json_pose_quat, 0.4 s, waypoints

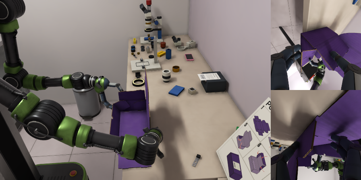R 641 -121 794, -30 68 -67, -82 -55 -19, 83, tips 0 -53 145, 12 48 145, -12 47 147. L 524 114 847, 68 -44 -59, 70 15 70, 79, tips 0 49 145, 12 -47 147, -12 -48 146. Base. Camera 647 -809 1482, -2 85 -53, 100 -2 -8
{"right": {"position": [0.641, -0.121, 0.794], "rotation": [0.264, -0.823, 0.396, 0.311], "gripper": 0.083, "thumb": [0.000, -0.053, 0.145], "index": [0.012, 0.048, 0.145], "middle": [-0.012, 0.047, 0.147]}, "left": {"position": [0.524, 0.114, 0.847], "rotation": [0.442, 0.643, 0.616, 0.104], "gripper": 0.079, "thumb": [0.000, 0.049, 0.145], "index": [0.012, -0.047, 0.147], "middle": [-0.012, -0.048, 0.146]}, "base": [0.000, 0.000, 0.000]}

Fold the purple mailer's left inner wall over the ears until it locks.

{"right": {"position": [0.637, -0.119, 0.780], "rotation": [0.274, -0.828, 0.384, 0.302], "gripper": 0.081, "thumb": [0.000, -0.049, 0.146], "index": [0.012, 0.050, 0.147]}, "left": {"position": [0.554, 0.102, 0.846], "rotation": [0.391, 0.729, 0.562, 0.023], "gripper": 0.080}}
